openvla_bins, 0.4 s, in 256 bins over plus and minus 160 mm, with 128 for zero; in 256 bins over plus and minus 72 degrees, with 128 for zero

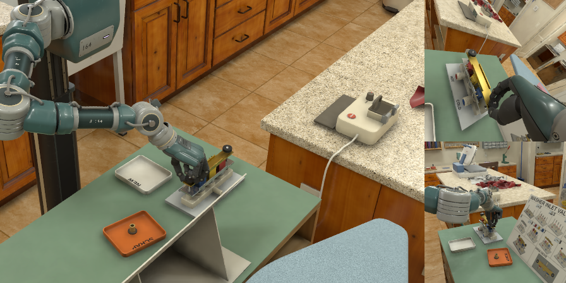R -60 91 1700, -2 80 60, 100 -1 5, 17, tips 14 31 124, 24 63 125, 6 65 126, -10 40 62, -21 39 56. Base. Camera 2045, 5 -80 -59

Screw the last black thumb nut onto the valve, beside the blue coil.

129 128 128 125 163 154 2 129 133 125 128 125 127 128 125 126 128 128 127 128 128 126 128 128 128
